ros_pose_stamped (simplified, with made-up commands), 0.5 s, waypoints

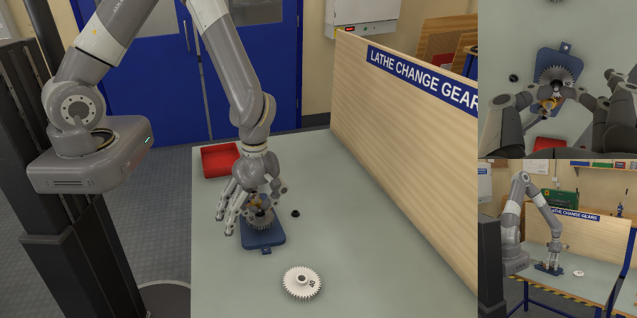R 470 -6 79, 0 0 -100, -87 -49 0, 10, tips 0 -19 158, 30 95 176, 0 14 160, -30 97 175. Base. Camera 544 -642 619, -15 85 -51, 99 12 -9
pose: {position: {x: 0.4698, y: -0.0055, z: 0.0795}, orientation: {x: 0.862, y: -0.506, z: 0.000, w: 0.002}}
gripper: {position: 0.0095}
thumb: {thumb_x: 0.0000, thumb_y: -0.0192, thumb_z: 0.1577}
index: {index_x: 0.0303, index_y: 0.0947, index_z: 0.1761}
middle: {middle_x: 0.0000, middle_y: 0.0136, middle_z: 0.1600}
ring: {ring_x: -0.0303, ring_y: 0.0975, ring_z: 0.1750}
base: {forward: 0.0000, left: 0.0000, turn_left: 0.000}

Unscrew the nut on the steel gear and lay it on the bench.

pose: {position: {x: 0.4723, y: -0.0061, z: 0.0795}, orientation: {x: 1.000, y: 0.021, z: -0.001, w: 0.000}}
gripper: {position: 0.0000}
thumb: {thumb_x: 0.0000, thumb_y: -0.0152, thumb_z: 0.1559}
index: {index_x: 0.0303, index_y: 0.0951, index_z: 0.1757}
middle: {middle_x: 0.0000, middle_y: 0.0058, middle_z: 0.1563}
ring: {ring_x: -0.0303, ring_y: 0.0942, ring_z: 0.1758}
